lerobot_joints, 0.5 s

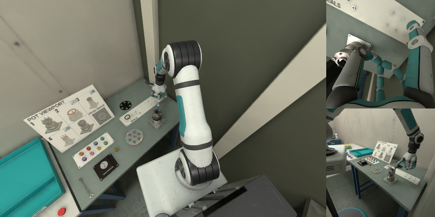R joints 10 40 96 6 44 84, 625 -77 147, 2 7 -100, -13 -99 -7, 5, tips 0 -10 133, 90 -29 145, 7 8 133, -7 9 133, -90 -29 145. Torso joints 807. Camera 11 157 885, 55 -24 -80, -40 -92 0
{"j1.pos": 9.7, "j2.pos": 39.6, "j3.pos": 96.0, "j4.pos": 5.9, "j5.pos": 44.0, "j6.pos": 83.6, "grip.pos": 3, "thumb_x.pos": 0.0, "thumb_y.pos": -10.2, "thumb_z.pos": 133.1, "index_x.pos": 90.0, "index_y.pos": -29.2, "index_z.pos": 144.9, "middle_x.pos": 6.7, "middle_y.pos": 7.9, "middle_z.pos": 132.6, "ring_x.pos": -6.9, "ring_y.pos": 8.9, "ring_z.pos": 132.9, "little_x.pos": -89.9, "little_y.pos": -29.3, "little_z.pos": 144.5, "t1.pos": 807.1}

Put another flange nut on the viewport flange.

{"j1.pos": 5.6, "j2.pos": 26.7, "j3.pos": 120.0, "j4.pos": 7.6, "j5.pos": 32.9, "j6.pos": 93.1, "grip.pos": 0, "thumb_x.pos": 0.0, "thumb_y.pos": -4.1, "thumb_z.pos": 128.1, "index_x.pos": 90.3, "index_y.pos": -29.1, "index_z.pos": 144.8, "middle_x.pos": 2.7, "middle_y.pos": 3.9, "middle_z.pos": 127.6, "ring_x.pos": -1.9, "ring_y.pos": 2.9, "ring_z.pos": 127.9, "little_x.pos": -88.7, "little_y.pos": -29.2, "little_z.pos": 145.6, "t1.pos": 807.1}
